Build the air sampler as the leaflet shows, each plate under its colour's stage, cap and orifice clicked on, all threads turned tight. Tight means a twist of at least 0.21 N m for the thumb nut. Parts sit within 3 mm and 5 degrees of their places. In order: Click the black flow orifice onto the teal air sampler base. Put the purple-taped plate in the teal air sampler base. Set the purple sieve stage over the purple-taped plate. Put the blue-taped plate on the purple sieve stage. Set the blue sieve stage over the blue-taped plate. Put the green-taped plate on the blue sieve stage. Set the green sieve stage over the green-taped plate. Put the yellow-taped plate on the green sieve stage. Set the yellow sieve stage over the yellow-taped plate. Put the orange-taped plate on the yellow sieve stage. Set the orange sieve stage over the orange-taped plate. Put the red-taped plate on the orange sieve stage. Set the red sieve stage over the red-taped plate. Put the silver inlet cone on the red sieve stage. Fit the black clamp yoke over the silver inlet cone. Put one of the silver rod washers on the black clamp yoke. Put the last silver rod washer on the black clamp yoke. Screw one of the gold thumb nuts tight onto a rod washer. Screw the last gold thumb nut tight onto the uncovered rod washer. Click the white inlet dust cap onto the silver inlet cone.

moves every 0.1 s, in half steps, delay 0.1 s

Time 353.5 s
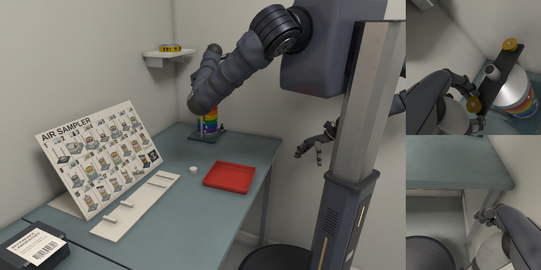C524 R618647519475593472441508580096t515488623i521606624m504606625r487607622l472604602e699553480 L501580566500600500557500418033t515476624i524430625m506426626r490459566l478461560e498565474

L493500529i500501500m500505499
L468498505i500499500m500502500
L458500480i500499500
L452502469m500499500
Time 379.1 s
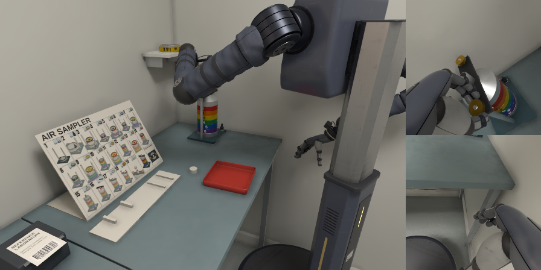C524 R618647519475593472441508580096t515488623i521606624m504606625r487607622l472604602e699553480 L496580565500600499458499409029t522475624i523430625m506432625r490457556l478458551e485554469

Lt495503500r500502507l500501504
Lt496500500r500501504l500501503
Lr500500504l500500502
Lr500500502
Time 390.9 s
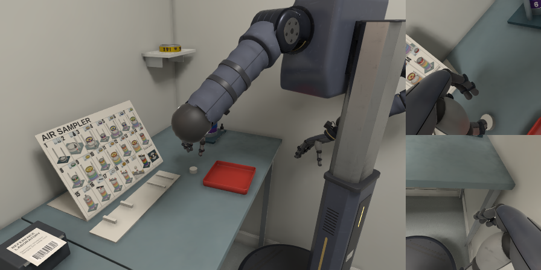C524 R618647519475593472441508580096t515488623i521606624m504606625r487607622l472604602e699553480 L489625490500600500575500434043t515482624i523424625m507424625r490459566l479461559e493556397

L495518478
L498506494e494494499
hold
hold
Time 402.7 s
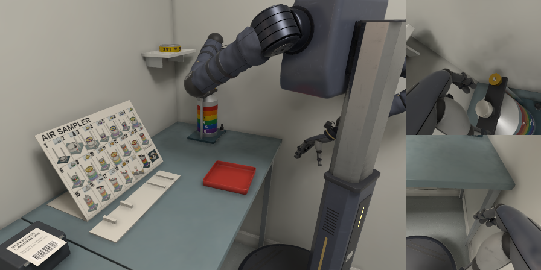C524 R618647519475593472441508580096t515488623i521606624m504606625r487607622l472604602e699553480 L505568578496600501534502406091t515507624i524400626m506400626r491460566l479461560e493552483

L504496415i500494498
L507506400
L507508394
L509510393
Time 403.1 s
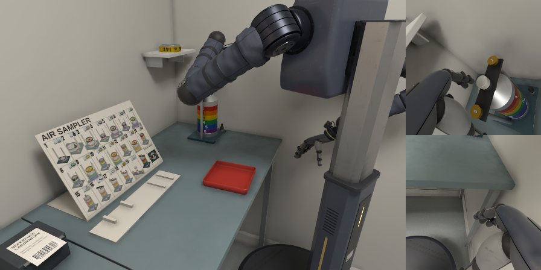C524 R618647519475593472441508580096t515488623i521606624m504606625r487607622l472604602e699553480 L505567558496600502534503406096t515512623i524394624m506394625r491460566l479461560e487558468

L509510393e477512414
L509508393
L506508393
L507508397
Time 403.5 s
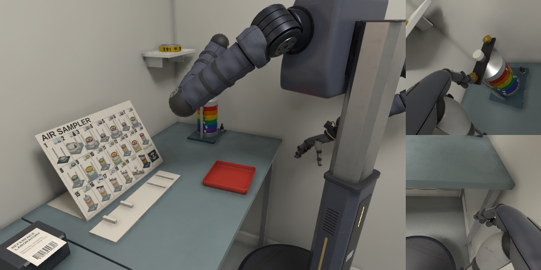C524 R618647519475593472441508580096t515488623i521606624m504606625r487607622l472604602e699553480 L507569535496600502534503406096t515512623i524394624m506394625r491460566l479461560e483560448

L508508404
L506506424
L506504447
L503504475
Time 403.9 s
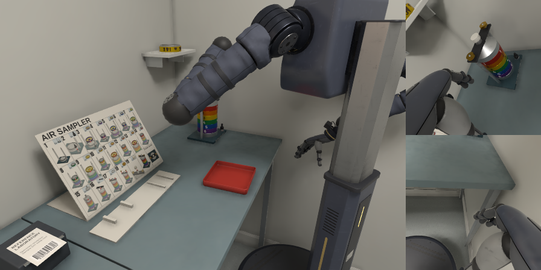C524 R618647519475593472441508580096t515488623i521606624m504606625r487607622l472604602e699553480 L508570518496600502534503406096t515512623i524394624m506394625r491460566l479461560e481559432

L499502493
hold
hold
hold
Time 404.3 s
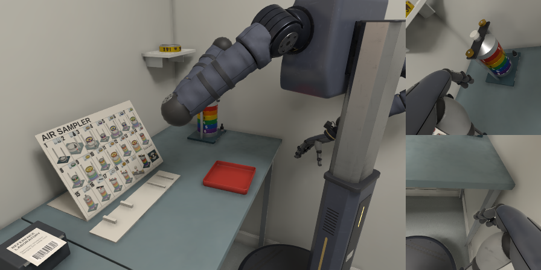C524 R618647519475593472441508580096t515488623i521606624m504606625r487607622l472604602e699553480 L508571517496600501534502406096t515512623i524394624m506394625r491460566l479461560e481558430

hold
hold
hold
hold
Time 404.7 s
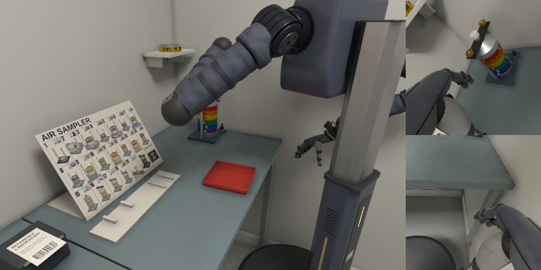C524 R618647519475593472441508580096t515488623i521606624m504606625r487607622l472604602e699553480 L508571517496600501534502406096t515512623i524394624m506394625r491460566l479461560e481558431

hold
hold
hold
hold
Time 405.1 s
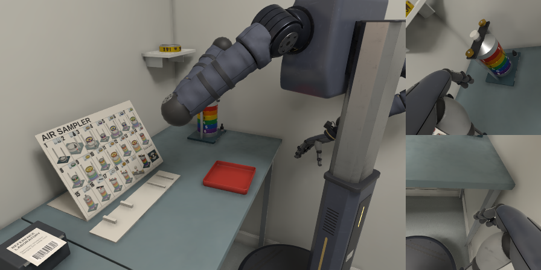C524 R618647519475593472441508580096t515488623i521606624m504606625r487607622l472604602e699553480 L508571517496600501534502406096t515512623i524394624m506394625r491460566l479461560e481558431

done
